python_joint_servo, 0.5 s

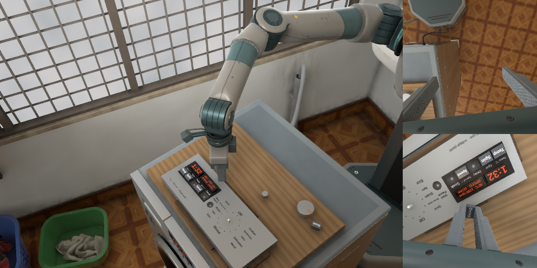R joints 107 26 -115 59 -68 84 71, 770 -264 97, -1 0 -100, -68 -74 0, 17. L joints 120 49 -90 110 -64 104 -116, 509 262 268, 0 0 -100, 0 100 0, 128. Torso joints 710. Camera 1179 242 1049, -37 -53 -76, -76 64 -8
right.servo_j([1.863, 0.448, -2.007, 1.022, -1.182, 1.458, 1.238])
right.gripper.move(0.017)
left.servo_j([2.088, 0.849, -1.573, 1.916, -1.112, 1.810, -2.018])
left.gripper.move(0.128)
torso.move(0.710)

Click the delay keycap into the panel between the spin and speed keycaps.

right.servo_j([1.797, 0.345, -2.044, 0.630, -1.137, 1.475, 1.748])
right.gripper.move(0.000)
left.servo_j([2.089, 0.850, -1.572, 1.917, -1.111, 1.810, -2.017])
